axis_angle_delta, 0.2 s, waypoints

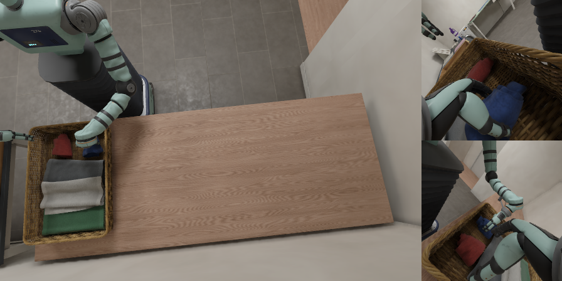R 464 -170 200, 0 4 -100, 1 100 4, 81, tips 12 -9 103, 18 86 105, 3 88 105. L 480 60 48, 0 10 -99, 0 99 10, 64, tips 12 -1 104, 18 -78 105, 3 -78 106. Base. Camera 742 667 1186, -20 0 -98, 8 100 -1

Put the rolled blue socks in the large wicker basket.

right position: 0.0 0.1 0.0; rotation: -0.82 -0.55 0.16 0.6; thumb: 0.0 0.1 0.0; index: 0.0 0.1 0.0; middle: 0.0 0.0 -0.1
left position: 0.0 -0.4 1.0; rotation: 0.44 0.80 -0.41 0.1; gripper: 7.4; thumb: 0.1 0.4 0.0; index: 0.0 -0.4 0.0; middle: 0.0 -0.5 0.0
base: 0.0 -0.1 0.0
